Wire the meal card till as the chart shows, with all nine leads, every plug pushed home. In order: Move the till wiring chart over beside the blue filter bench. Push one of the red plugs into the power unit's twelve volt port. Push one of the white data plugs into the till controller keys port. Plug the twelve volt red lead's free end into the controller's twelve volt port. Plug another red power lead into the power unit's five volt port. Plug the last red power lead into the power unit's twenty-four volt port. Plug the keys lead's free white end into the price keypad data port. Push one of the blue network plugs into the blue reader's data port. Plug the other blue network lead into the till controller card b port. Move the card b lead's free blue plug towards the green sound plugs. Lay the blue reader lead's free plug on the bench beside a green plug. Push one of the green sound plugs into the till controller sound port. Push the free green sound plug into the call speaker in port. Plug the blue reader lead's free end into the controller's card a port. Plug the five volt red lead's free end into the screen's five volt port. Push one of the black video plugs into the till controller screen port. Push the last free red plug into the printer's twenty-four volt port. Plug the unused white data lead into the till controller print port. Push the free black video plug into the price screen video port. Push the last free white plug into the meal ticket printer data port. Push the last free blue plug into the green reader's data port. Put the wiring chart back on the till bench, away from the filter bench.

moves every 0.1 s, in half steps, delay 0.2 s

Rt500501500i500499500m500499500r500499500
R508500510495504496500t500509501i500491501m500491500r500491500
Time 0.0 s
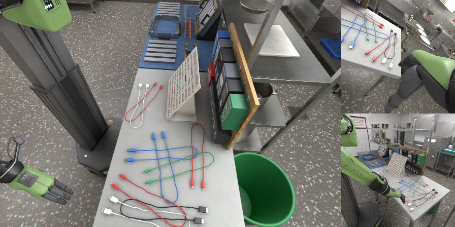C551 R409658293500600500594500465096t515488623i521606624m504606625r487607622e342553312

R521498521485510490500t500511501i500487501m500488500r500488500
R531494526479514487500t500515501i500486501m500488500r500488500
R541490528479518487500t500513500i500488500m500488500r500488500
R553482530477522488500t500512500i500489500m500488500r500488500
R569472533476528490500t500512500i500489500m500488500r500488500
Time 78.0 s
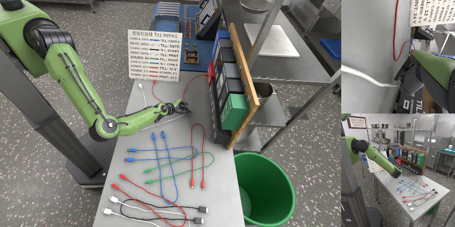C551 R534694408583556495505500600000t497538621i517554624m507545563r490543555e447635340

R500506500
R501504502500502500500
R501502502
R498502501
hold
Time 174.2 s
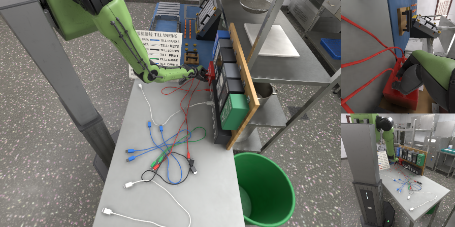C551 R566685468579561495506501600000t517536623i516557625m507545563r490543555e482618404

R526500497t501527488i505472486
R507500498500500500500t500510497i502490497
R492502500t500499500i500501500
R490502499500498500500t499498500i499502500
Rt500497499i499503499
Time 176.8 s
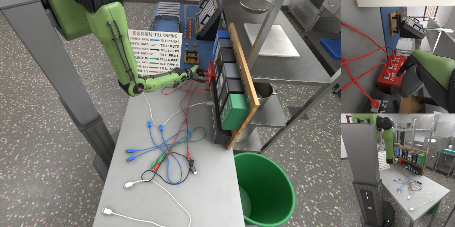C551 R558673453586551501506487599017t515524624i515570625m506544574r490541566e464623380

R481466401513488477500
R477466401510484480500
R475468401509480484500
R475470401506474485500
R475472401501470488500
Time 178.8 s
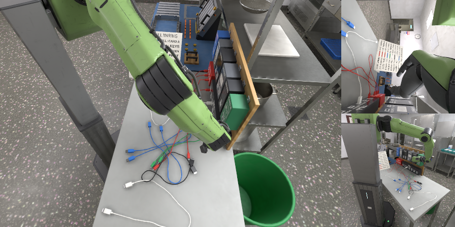C551 R538638371536553577418478554018t515524624i515570625m506544574r490541566e503556316

B497500503
B488500510
B476500521
R494498498 B464499533
B454498542
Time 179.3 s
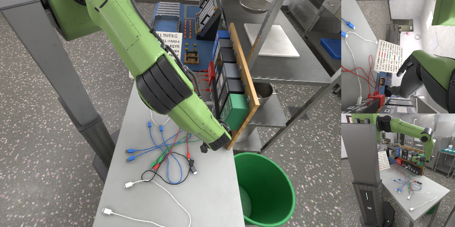C551 R538639371535553577418478553018t515524624i515570625m506544574r490541566e503556315

B446498548
R498500499 B440497551
R500500500 B437497555
B437497555
B439497553
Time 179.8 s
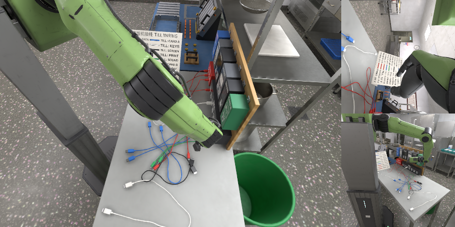C551 R521638372521553582410478537018t515524624i515570625m506544574r490541566e497556310

B444497549
B452498541
B461498532
B472499523
R503502502 B485499512
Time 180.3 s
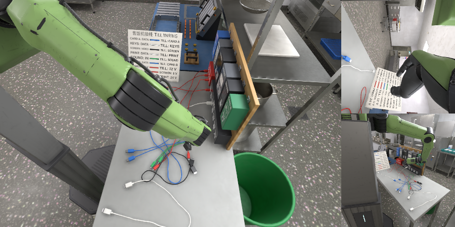C551 R505638369506553585404478520018t515524624i515570625m506544574r490541566e493556305

B496499505
B500499510
B501499521
B500499534
B500499544
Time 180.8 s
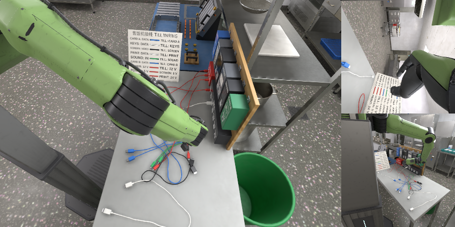C551 R502638371502553585404478515018t515524624i515570625m506544574r490541566e493556307

R499498501 B500499553
B500499561
R498500504 B500499568
B500499573
B500499576
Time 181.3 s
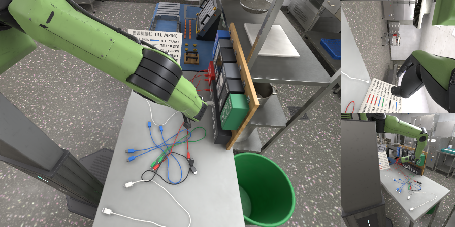C551 R497638391487553584402478499018t515524624i515570625m506544574r490541566e499556326

B500499577
B500499577
B500499575
B501499571
B501499565
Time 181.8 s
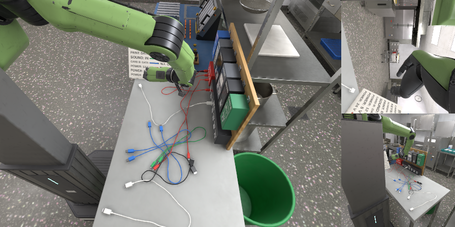C551 R479638426462553576408478468018t515524624i515570625m506544574r490541566e501556368

B501499558
B501499549
B501499539
R502500498 B500499529
B500499518
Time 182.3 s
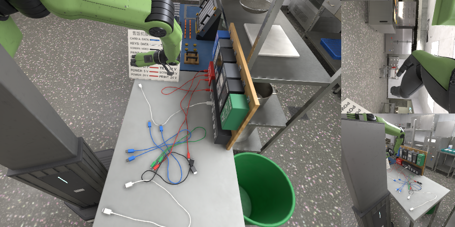C551 R460638447446553565417478449018t515524624i515570625m506544574r490541566e495556394

R502500498
R502500498
hold
hold
hold
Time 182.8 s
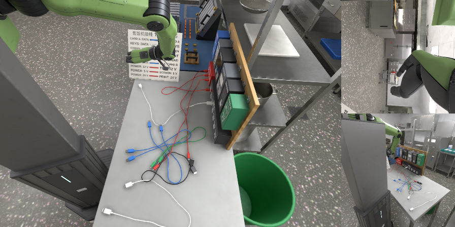C551 R456638451443553563419478445018t515524624i515570625m506544574r490541566e494556397

B500500500
R500506500e500506500
R500518500e500518500
R500530500e500530500
R500540500e500538500
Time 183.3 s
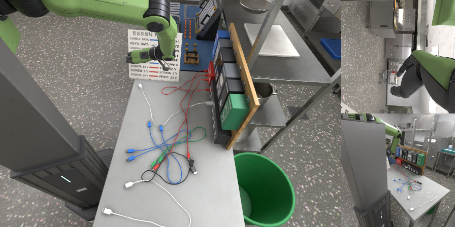C551 R456640450443553563419478445018t515524624i515570625m506544574r490541566e494558397

R500548500e500544498
R500556502e500546496
R498554502e500546496
R498550500e500544498
R500548502e500544500
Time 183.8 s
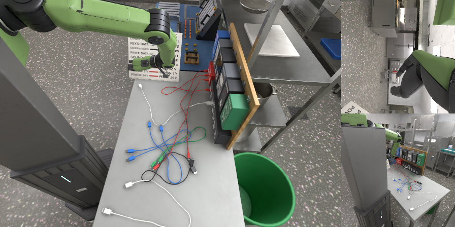C551 R456652450444554564418479446018t515524624i515570625m506544574r490541566e494568397

R500550502e500544500
R500548502e500544500
R500546502e500544500
R500548502e500544500
R500548502e500544500
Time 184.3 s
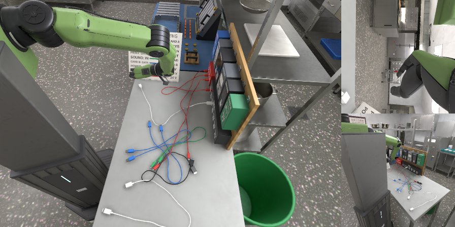C551 R456665450444554563418479446018t515524624i515570625m506544574r490541566e494583397

R500548502e500544500
R500548502e500544500
R500548502e500544500
R500548500e500544500
R500544502e500544500
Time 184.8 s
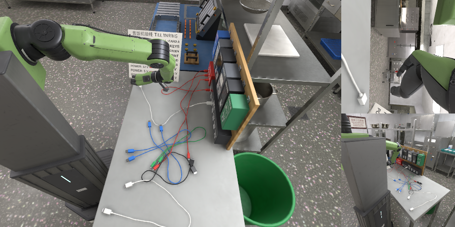C551 R456678450444554563418479446018t515524624i515570625m506544574r490541566e494595397

R500536502e500542504
R500524502e500528504
R500510500
hold
hold
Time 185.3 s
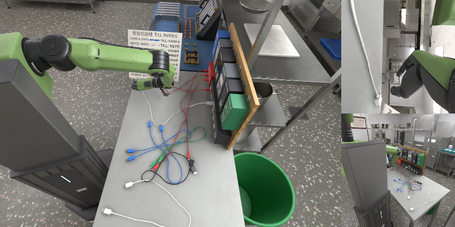C551 R456686451443553563419478445018t515524624i515570625m506544574r490541566e494604397

hold
hold
E495499
E474493
E442485
E409477
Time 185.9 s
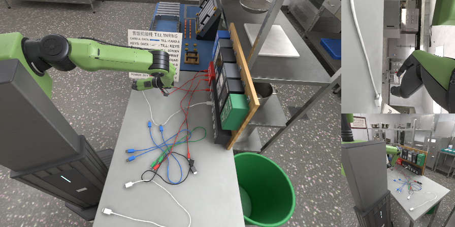C551 R456686451443553563419478445018t515524624i515570625m506544574r490541566e494604397

E385471
E376469
E385471
E411477
E446486
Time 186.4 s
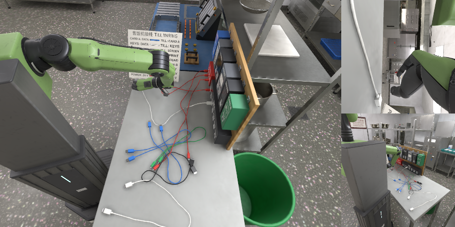C551 R456686451443553563419478445018t515524624i515570625m506544574r490541566e494604397

hold
hold
hold
hold
hold
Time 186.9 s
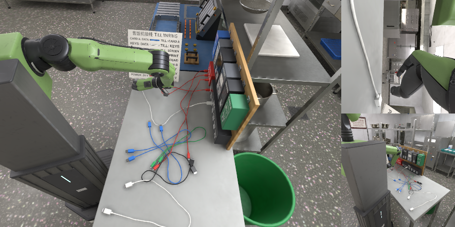C551 R456686451443553563419478445018t515524624i515570625m506544574r490541566e494604397

hold
R509494520492498494500
R518492538487498487500
R517504539489504481500
R510520529495510481500
R506516512500508487500
hold
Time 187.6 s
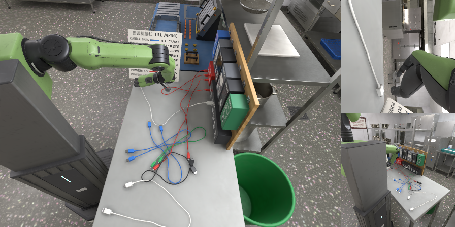C551 R460686457450563560416483448018t515524624i515570625m506544574r490541566e493600403

hold
hold
hold
hold
R498500499
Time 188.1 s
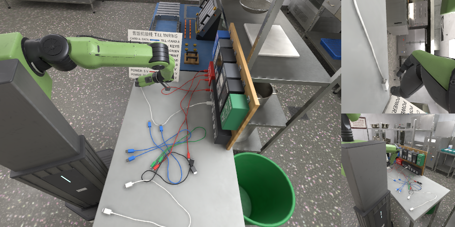C551 R460688458454565561415487450018t515524624i515570625m506544574r490541566e493600403

hold
R497500500
hold
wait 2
R497512503504506498500
R495522506509512495500
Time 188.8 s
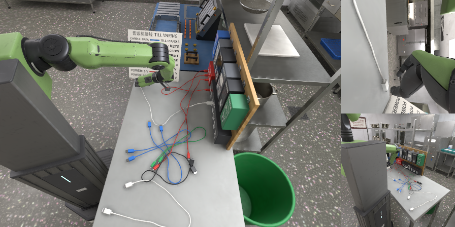C551 R460688458454565561415487450018t515524624i515570625m506544574r490541566e493600403

R495526506506512492500
R496524505500508487500
R496520505497506487500
R496516505499506489500t500504500i500497500
R499512502501504493500t500505500i500496500
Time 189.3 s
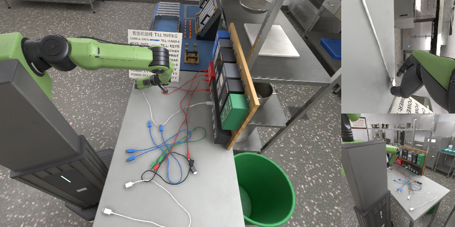C551 R459694460465566567410495457018t515524624i515570625m506544574r490541566e494602400

R498508499501502496500
R498504499t500504500i500496500
Rt501504500i500496500
Rt501504500i500496500
Rt501504500i501495500
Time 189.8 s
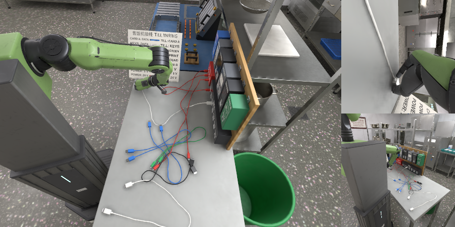C551 R459696460470567568409500459010t514530624i515565625m506544574r490541566e494602400

Rt501504500i501495500
Rt501504500i501494500
Rt501505500i501493500
R502498501499500502500t501504499i501494498
R503492503498496506500t502513495i503485494m500500498r500500498
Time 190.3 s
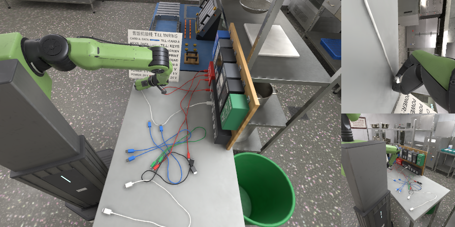C551 R459696460469567568409499459005t514533625i515562627m506544574r490541566e494602400

R503478503500492513500t503522491i504478490m500500497r500500497
R503468500502492517500t501516494i502486495m500500497
R501462498503490518500t501512496i501489497m500500497r500500497
R501462498503490518500m500500497r500500497
R503478500503494513500m500500497
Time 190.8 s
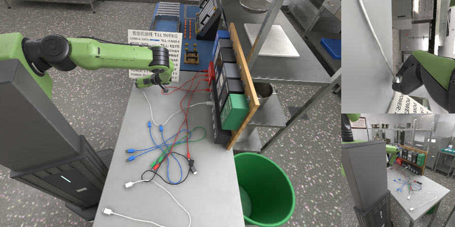C551 R459691460459563566411490455003t515534624i516560625m506544571r490541563e494602401

Ri502488496m500500497r500500497
hold
Rm500500497r500501497
R499498502
R503490505493498502500m500500497r500501498
